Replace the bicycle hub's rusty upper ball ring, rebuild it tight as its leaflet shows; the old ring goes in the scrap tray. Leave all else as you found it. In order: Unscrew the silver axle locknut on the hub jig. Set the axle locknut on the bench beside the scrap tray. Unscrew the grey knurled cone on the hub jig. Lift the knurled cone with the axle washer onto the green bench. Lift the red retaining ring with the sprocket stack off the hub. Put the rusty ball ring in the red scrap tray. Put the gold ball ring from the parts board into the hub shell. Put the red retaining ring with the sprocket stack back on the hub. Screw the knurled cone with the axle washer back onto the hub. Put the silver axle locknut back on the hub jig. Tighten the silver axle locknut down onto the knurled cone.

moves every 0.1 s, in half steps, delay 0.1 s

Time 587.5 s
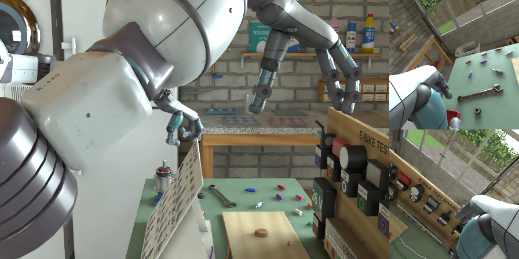C512 R543523433501600501598499520119t521486652i530630654m506630655e456529351 L491592637500600501417501444028t524476634i525409635m509446592e363531662

L418532475498538501500
L443558482496530501500
L470576489496522501500
L490574497
L497558500498504501500
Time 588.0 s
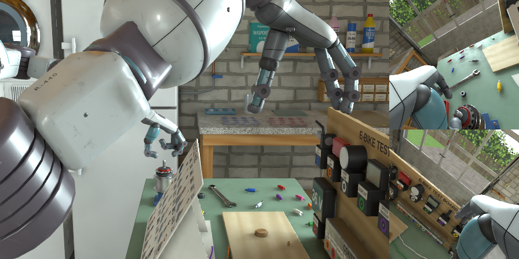C512 R543523433501600501598499519119t521486652i530630654m506630655e456530351 L477606632500600501405500468028t524476634i525409635m509446592e345525662

L500542500
L500530500
L497518500
Lt500499500i500502500
L500500500t501496500i501505500
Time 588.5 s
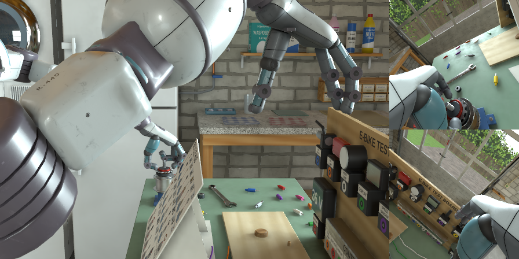C512 R543523433501600501598499519119t521486652i530630654m506630655e456529351 L476612632500600500405500469027t524475634i525409635m509446592e346527662

hold
Lt500495500i500505500
Li500505500
Lt500501500i501505500
Lt500499499i500502499
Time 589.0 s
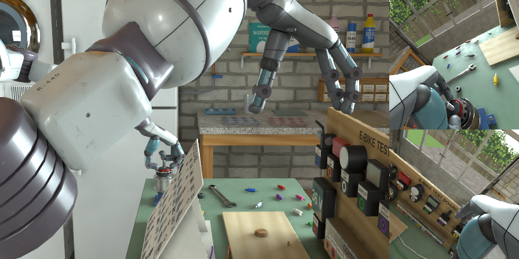C512 R543523433501600501598499519119t521486652i530630654m506630655e456529351 L476612632500600500405500468020t524471634i525415636m509446592e346527662

Lt500493497i501507497m500500497
Lt501486496i502512495m500501496
Lt501485495i502514494m500500496
Lt501484494i503516493m500500496
Li503517493m500500496
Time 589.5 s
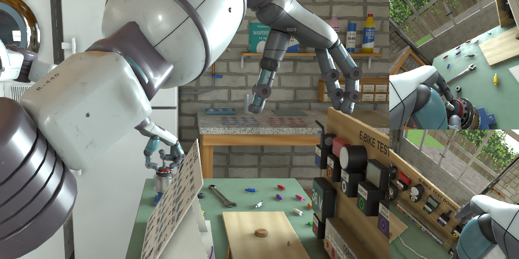C512 R543523433501600501598499519119t521486652i530630654m506630655e456529351 L476612632500600500405500469020t524471634i525415635m509446587e346527662

Lm500500496
Lm500500496
hold
L500500500m500500496
L500488500
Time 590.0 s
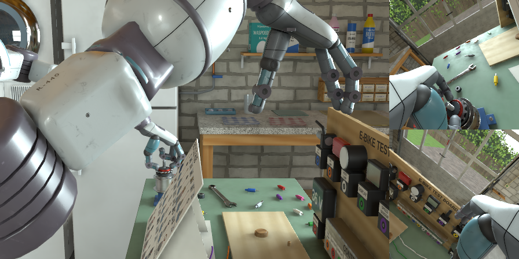C512 R543523433501600501598499519119t521486652i530630654m506630655e456529351 L476612632500600500405500469020t524471634i525415636m509446581e346526662

L502474499
L502458499m500498499
L500450500
L500446500
L500446500
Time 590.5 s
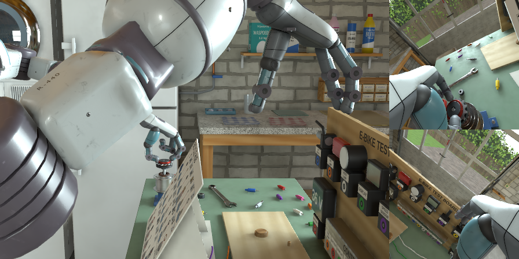C512 R543523433501600501598499519119t521486652i530630654m506630655e456529351 L477604632500600500405500468020t524471634i525416636m509444579e345525662

L500446500
L499446498
L499448491500502500500
L498448477500504500500
L494460447500506500500
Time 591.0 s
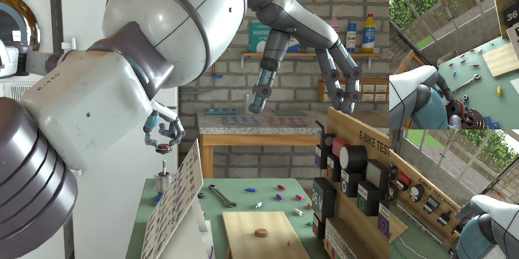C512 R543523433501600501598499519119t521486652i530630654m506630655e456529351 L476591631500600500405500469021t524471634i525416636m509444579e343522662

L489476419500506500500
L485506405498508501500
L488530408500510500500
L490562428500510500500
L492584449498510501500e527522500
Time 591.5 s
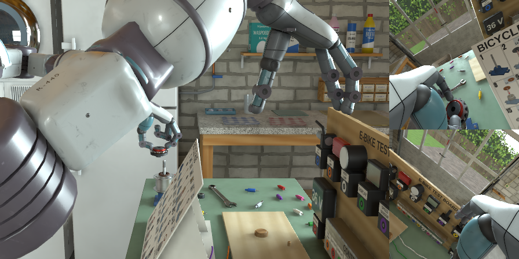C512 R543523432501600501598499519119t521486652i530630654m506630655e456529351 L474591611501600500403501476021t524471634i525416636m509444579e347524662

L494600467498508501500
L498602480500508500500
L497606485500510500500
L497604492500510500500
L496592495499508498500
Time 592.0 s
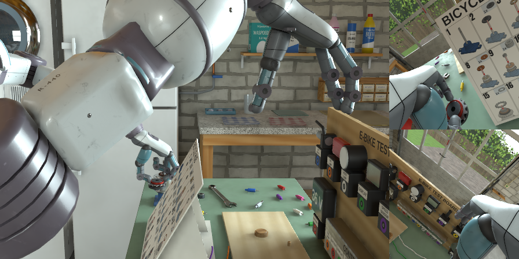C512 R543523433501600501598499519119t521486652i530630654m506630655e457530351 L473617604500600500401500484021t524471634i525416636m509444579e353532662

L497578500
L500558500500502500500
L500540500
L501518502
hold
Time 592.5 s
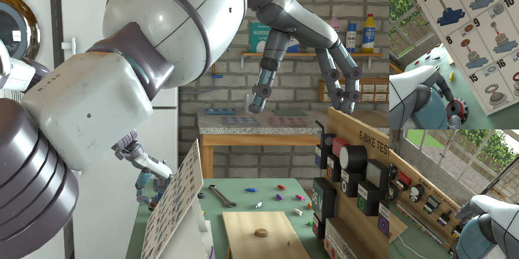C512 R543523433501600501598499519119t521486652i530630654m506630655e456530351 L473633604500600500401500487021t524471634i525416636m509444579e356538661

hold
L499498498
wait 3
L500500500
L500504500
L500506500
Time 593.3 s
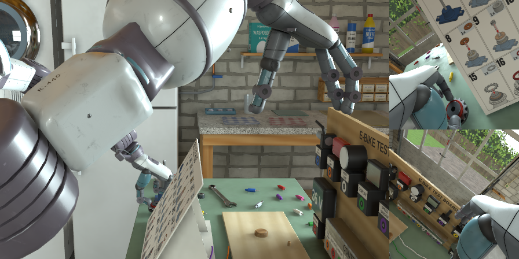C512 R543523433501600501598499519119t521486652i530630654m506630655e457530351 L473633604500600500401500487021t524471634i525416636m509444579e357539661

L500508500
L500508500
L500508500
L500506500
L500498500
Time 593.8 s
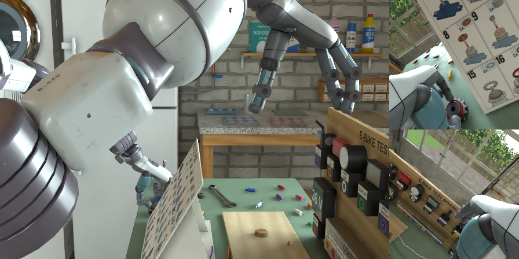C512 R543523433501600501598499519119t521486652i530630654m506630655e457530351 L473635604500600500401500487021t524471634i525416636m509444579e357539661

hold
hold
hold
hold
hold
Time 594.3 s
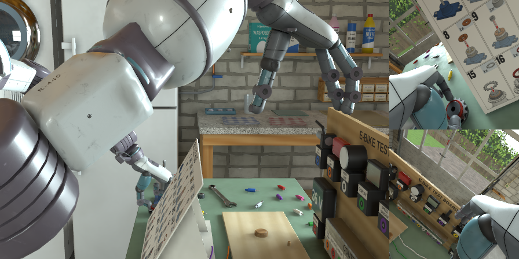C512 R543523433501600501598499519119t521486652i530630654m506630655e457530351 L473635604500600500401500487021t524471634i525416636m509444579e357539661

L500500500t501491497i502509496
Lt500499500i500501500
Lt500501500i500499500
L499498498
L499488498t500502500i500498500
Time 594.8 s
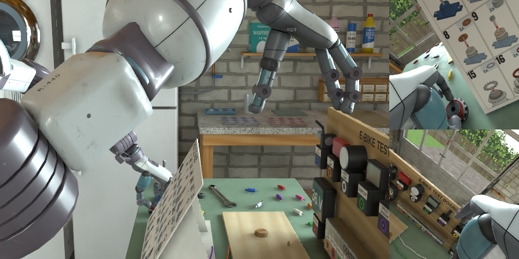C512 R543523433501600501598499519119t521486652i530630654m506630655e457530351 L473635604500600500401500487021t524471634i525415636m509444579e357539661

L500474500t500501500i500498500m500501504
L501454502500498500500t500503499i499495499m500501506
L500436503500496500500t500501499i499496499m500501508
L501414504500494500500m500500507
L500398507500492500500m500500506
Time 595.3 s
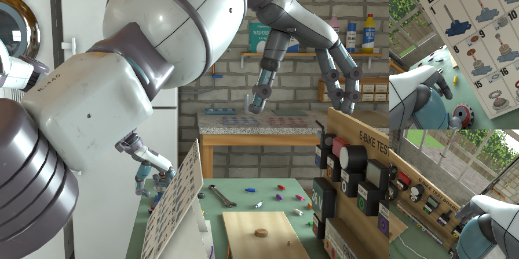C512 R543523433501600501598499519119t521486652i530630654m506630655e457530351 L473622604500600500401500484026t524474633i525410635m509446588e354534662

L502390513500490500500m500500505
L504392522500490500500i500501500
L505400538498492501500
L509412560500490503500
L513444582500490503500
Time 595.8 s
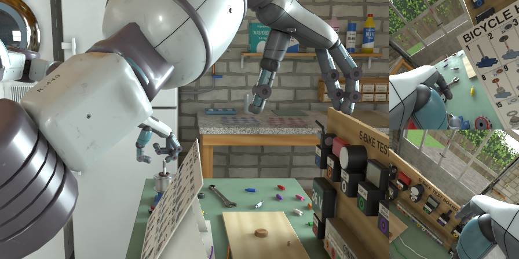C512 R543523433501600501598499519119t521486652i530630654m506630655e456530351 L473597610501600500403500477025t524474633i525411635m509446593e349527662

L516482597500490500500
L515524595500490500500
L511556581500490500500
L506580545
L502588516
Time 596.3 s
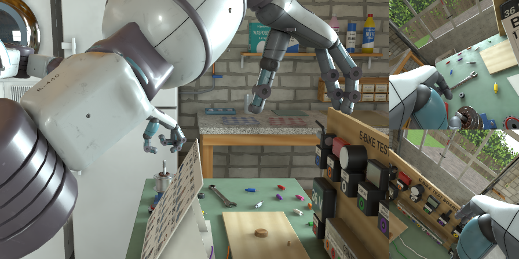C512 R543523433501600501598499519119t521486652i530630654m506630655e456530351 L477602633499600499405499469025t524474633i525411635m509446593e344524662

L500576500
L500556497
L499540498
L499532498
L500518500
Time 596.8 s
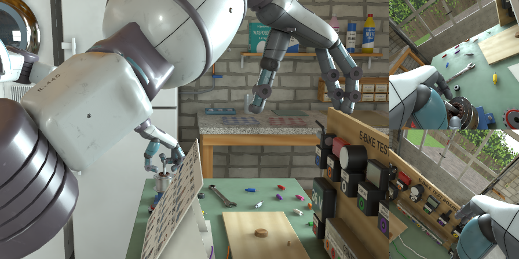C512 R543523433501600501598499519119t521486652i530630654m506630655e457530351 L476616632500600500405499469025t524474633i525411635m509446593e347528662

hold
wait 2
Lt500496500i500503500
Lt500495500i501505500
Lt500495500i501505500
Li501505500
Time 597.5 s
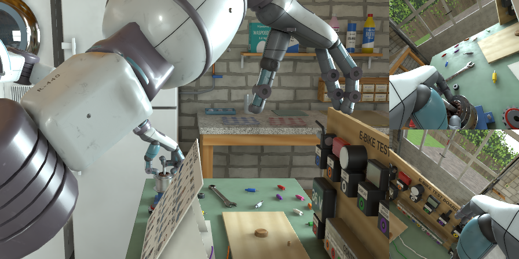C512 R543523433501600501598499519119t521486652i530630654m506630655e457530351 L477617632500600500405500469020t524470633i525414635m509446593e347529662

Lt500503500i500505500
Lt500503500i499500500
Lt500499499i500501499m500500499
Lt500497499i500502499m500500497
Lt500496499i500504499m500501496
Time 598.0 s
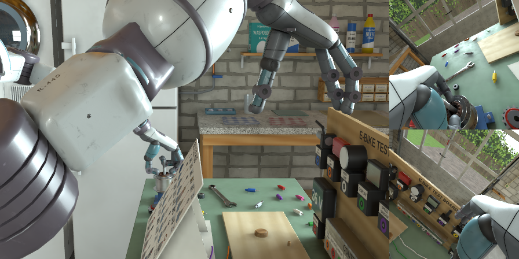C512 R543523433501600501598499519119t521486652i530630654m506630655e457530351 L477617632500600500405500469018t524470633i526418635m509446592e347529662

Lt500496499m500500496
Lt500496499i501505499m500500496
Lt500495498i501506498m500500496
L500498500i501507498m500500496
L500486500t500494498m500500496
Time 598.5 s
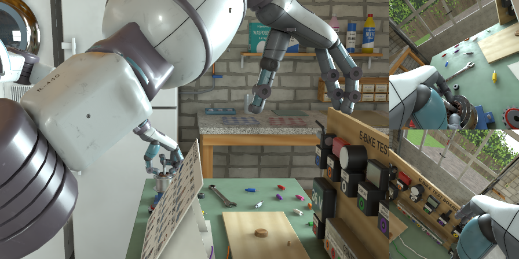C512 R543523433501600501598499519119t521486652i530630654m506630655e457530351 L476617632500600500405500469016t524468634i526418635m509446585e347528662

L500472500i501508497m500500496
L500456500
L500450500m500499497
L500446500
L501446502500498500500
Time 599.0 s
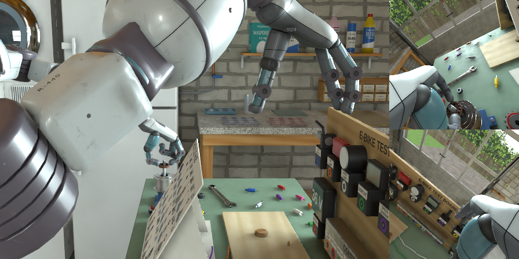C512 R543523433501600501598499519119t521486652i530630654m506630655e457530351 L477608632500600500405500469017t524469634i526418636m509445580e345526662

L505448514500494500500
L512450531500490500500
L522464561500484500500
L531476587500478500500
L535490603500476500500
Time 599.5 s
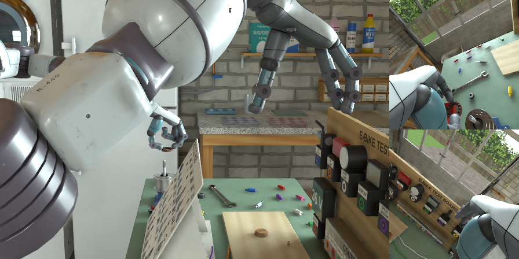C512 R543523432501600501598499519119t521486652i530630654m506630655e457530351 L479596641500600500408500460017t524469634i526418636m509445579e344524662

L537498609501474502500e524508502
L536514607501474502500
L535528603502472499500
L527560589502472499500
L522582568502474499500
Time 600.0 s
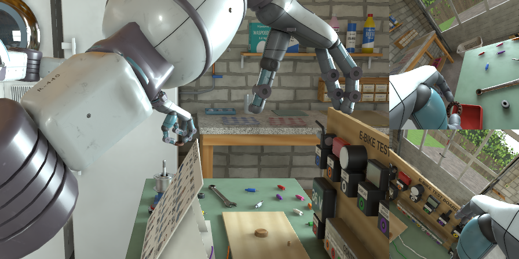C512 R543523433501600501598499519119t521486652i530630654m506630655e457530351 L489601670500600499421499438017t524469634i526418636m509445579e353528662

L516602545503474500500
L510608527504474499500
L505604514504478499500
L502588506503482498500
L500566500502488499500
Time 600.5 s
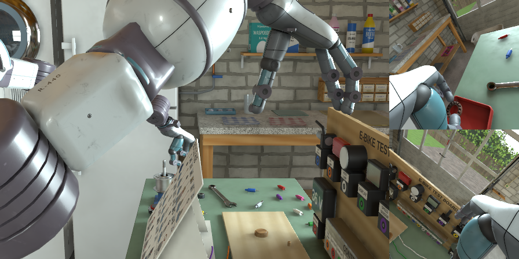C512 R543523433501600501598499519119t521486652i530630654m506630655e457530351 L491624677500600499434499425017t524469634i526418636m509445579e361537661

L499546498e515512497
L497524500
hold
hold
hold
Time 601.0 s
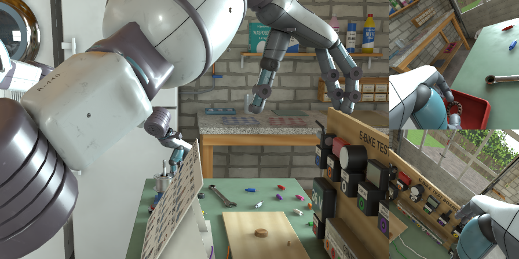C512 R543523433501600501598499519119t521486652i530630654m506630655e456530351 L491632677500600500437500422017t524469634i526418636m509445579e364540660

hold
L500504500
L500508500
L500510500
L498510501
L498510501
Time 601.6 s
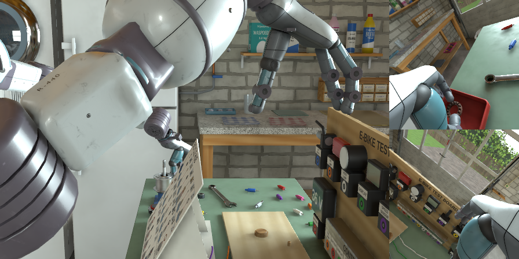C512 R543523433501600501598499519119t521486652i530630654m506630655e456530351 L491633677500600500437500422017t524469634i526418636m509445579e364541660

L500512500500498500500
L500512500
L500512500
L500510500
L499510498
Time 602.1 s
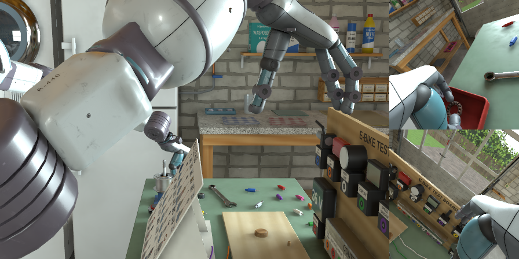C512 R543523433501600501598499519119t521486652i530630654m506630655e456530351 L491636678500600500438500422017t524469634i526418636m509445579e365542660

L500510500
L500510500
L500510500
L500510500
L500510500
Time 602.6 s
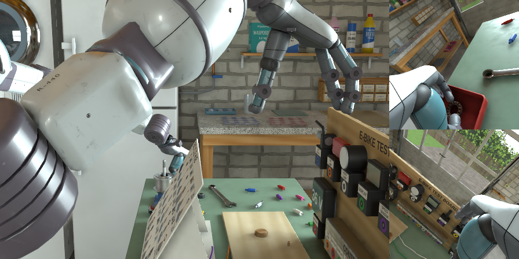C512 R543523433501600501598499519119t521486652i530630654m506630655e456530351 L491639677500600500438500422017t524469634i526418636m509445579e365543660

L500510500
L500512500
L500500500
hold
hold
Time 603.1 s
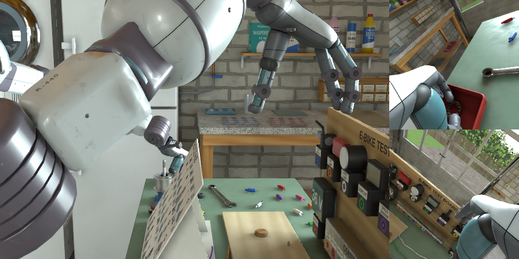C512 R543523432501600501598499519119t521486652i530630654m506630655e456530351 L491640677500600500438500422017t524468634i526418636m509445579e366543660

hold
hold
hold
Rm500499500
Ri498500500m500485501
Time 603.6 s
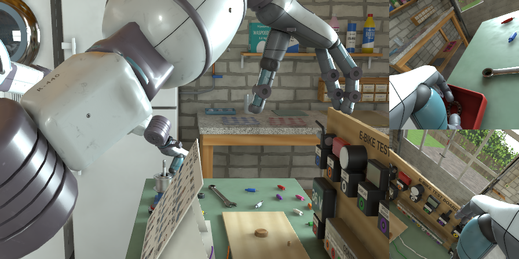C512 R543523433501600501598499519119t521486652i530630654m506630655e456530351 L491639677500600500438500422017t524469634i526418636m509445579e366543660

Ri495500500m500447484
Ri493500499m502431455
Ri494500499m503449447
Rm502479462
hold
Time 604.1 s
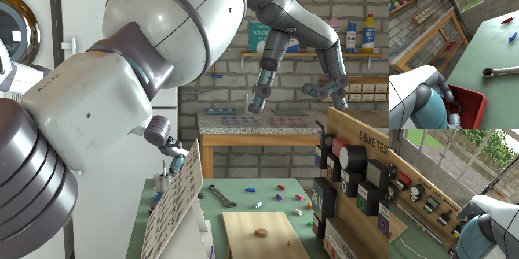C512 R543523433501600501598499519086t521486652i522629653m508557606e456530351 L491640677500600500438500422017t524469634i526418636m509445579e366543660

Rm500498492
Rm500500495
hold
R500502503t500502500i500491502 Lt500495498i501506498
R503516515498496501500t500505501i500488502 Lt500498499i500502499
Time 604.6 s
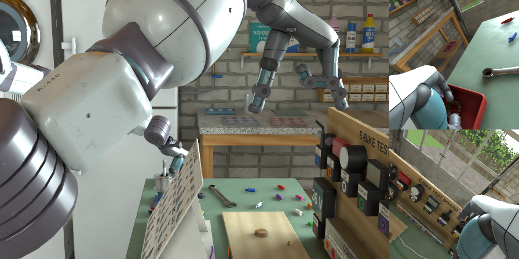C512 R543523433501600501598499519085t521486652i522629653m508554594e456530351 L491640677500600500438500422017t524469634i526418636m509445579e366543660

R507534530498492501500t500508501i500487501 Lt500501500i500499500
R510556547498488501500t500509501i500489500
R512570558500486500500t500510500i500490500 L500498500t500502500i500499500
R513580565500484500500t500510500i500490498 L500490500t500502500i500498500
R512584571500482500500t500510500i500489493 L500480500i499496500m500501506
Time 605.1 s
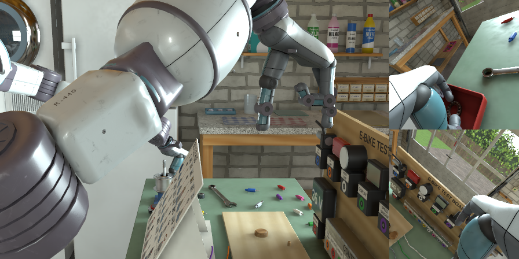C512 R545533441500600500596500527064t522498653i522610654m508554594e459534354 L491640677500600500438500422018t524470634i526417636m509445579e366543660

R512584571500482500500t500510500i501490487 L500472500m500502509
R512584571502482499500t500510496i502491484 L498472501m500501509
R513584569502484499500t501511490i502497492 L500472500t500503499i499496499m500499507
R513584569502484499500t502511484i501497494 L500470500500502500500t500504499i499495499
R512586571502482499500t501507487 L501456502500510500500m500499503
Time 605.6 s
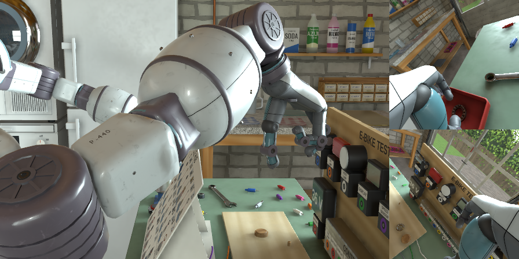C512 R548554459500600500591500541038t522515649i524594638m508554594e464544361 L491633677500600500438500422022t524472634i525412635m509446590e364541660

R512586571502482499500t501504491 L499442506500518500500t500502500
R510586569500482500500t500500499m500500499 L495428511500528500500
R509586567500482500500t500502501i500497500m500500498 L491424519498534501500
R509588567502482499500t500502498i500500501m500500499 L488424531497536500500
R509588567502484499500t500502499i500499500 L486428542499538498500
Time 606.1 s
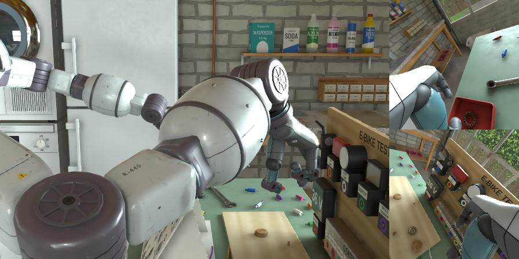C512 R551576477499600499583501555030t524523637i525591635m508554593e469554371 L490618679500600501425500434028t524475633i525408635m509445592e358534662

R508590566502484499500t501501497i500501500m500500501 L480438554499538498500
R507590564502482499500 L477446561497538500500
R506592563502482499500t500500499i500501500 L474456566497536500500
R505592561502484499500 L475464568499534498500
R502594558500490500500e502548548 L478472558499530498500
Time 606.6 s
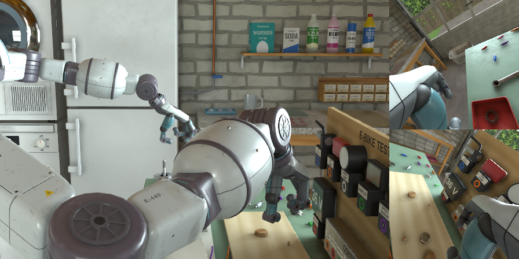C512 R554602496500600500573500569027t524525633i525591635m508554593e472567385 L484602694500600500406500465028t524475633i524408635m509445592e349526662

R500596554 L483480545500522500500
R500592547500498497500 L490488524500512500500
R500586537
R501570522
R500552510
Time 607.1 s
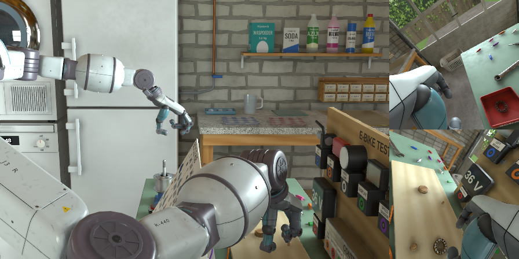C512 R554623508500600500570500572028t524525634i525591635m508554593e472576394 L481598702500600500402500478028t524475633i524408635m509445592e349526662

R500528503 L500500500
hold
R500500500500500500500
hold
hold
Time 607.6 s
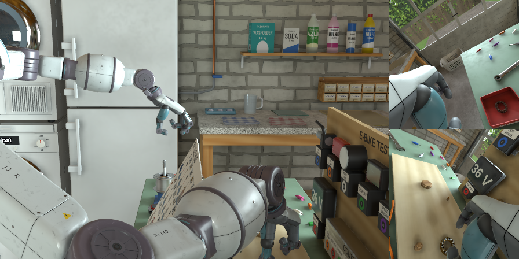C512 R554630509500600500570500571028t524525634i525591635m508554593e471578395 L481598702500600500402500478028t524475633i524408635m509445592e349526662

R499504498
R498506497
R496510495
R499510496
R499512496
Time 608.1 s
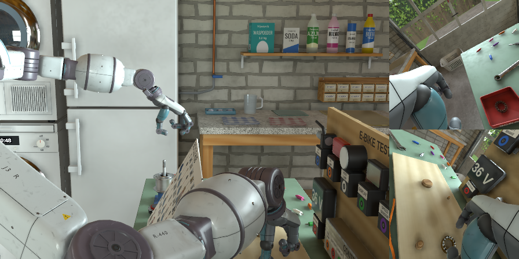C512 R553631508500600500570500571028t524525634i525591635m508554593e470579395 L481598702500600500402500478028t524475633i524408635m509445592e349526662

R499510498
R500512500
R500512500
R500512500
R498512501
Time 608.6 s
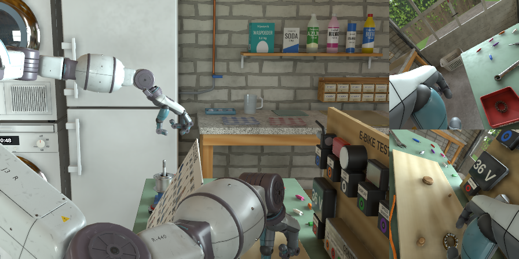C512 R553634508500600500570500571028t524525634i525591635m508554593e470580395 L481598702500600500402500478028t524475633i524408635m509445592e349526662

R498512501
R500514500
R500512500
R500512500e503496498
R500512500e506488495
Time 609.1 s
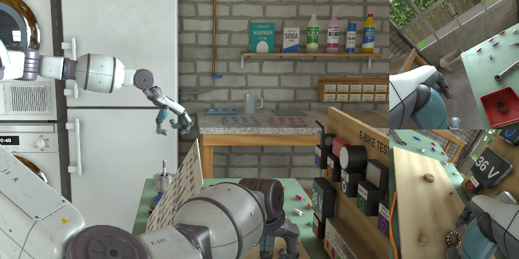C512 R553637508500600500570500571028t524525634i525591635m508554593e469581395 L481598702500600500402500478028t524475633i524408635m509445592e349526662

R500512500e506486495
R500500500e498504501
R499498498
hold
hold
